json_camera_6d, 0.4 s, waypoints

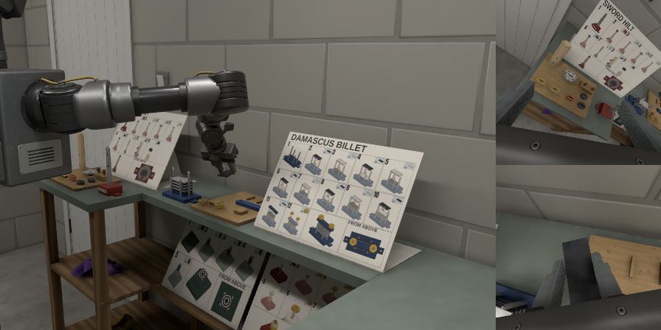R -71 16 1608, 23 60 77, 93 8 -35, 35. L -837 -271 1706, 59 53 61, 79 -23 -57, 110. Base. Camera 1306, 1 -97 -23
{"right": {"position": [-0.071, 0.016, 1.608], "rotation": [0.271, -0.796, 0.541, 0.935, 0.084, -0.345], "gripper": 0.035}, "left": {"position": [-0.837, -0.271, 1.706], "rotation": [0.160, -0.820, 0.549, 0.792, -0.225, -0.568], "gripper": 0.110}, "base": [0.000, 0.000, 0.000]}

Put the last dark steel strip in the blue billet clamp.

{"right": {"position": [-0.130, -0.017, 1.610], "rotation": [-0.070, -0.808, 0.585, 0.995, -0.014, 0.100], "gripper": 0.000}, "left": {"position": [-0.838, -0.270, 1.706], "rotation": [0.160, -0.820, 0.549, 0.792, -0.225, -0.568], "gripper": 0.110}, "base": [0.000, 0.000, 0.000]}
